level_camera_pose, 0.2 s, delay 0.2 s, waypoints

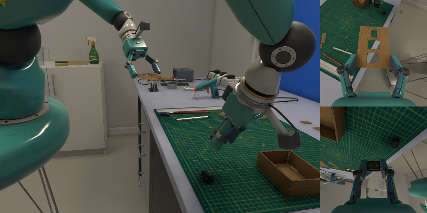R 144 216 449, -17 87 47, -83 13 -54, 33. L -42 125 738, 40 71 -58, -82 -1 -58, 80. Camera 299, 1 30 95, 100 -2 0
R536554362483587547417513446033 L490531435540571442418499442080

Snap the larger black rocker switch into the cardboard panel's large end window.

R529546372479584551459540418026 L489531435542571443419500441073
